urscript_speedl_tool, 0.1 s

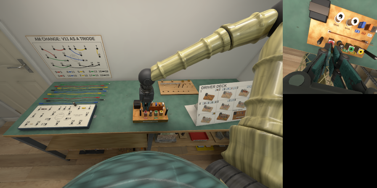R 29 514 400, 1 100 0, 100 -1 2, 9. Base. Camera 681, 0 71 71, 100 0 0

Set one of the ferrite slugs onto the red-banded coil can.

speedl(in_tool([-0.002, -0.010, 0.022, 0.00, 0.00, 0.00]), a=5)
rq_move(255)
set_base([0.000, 0.000, 0.00])
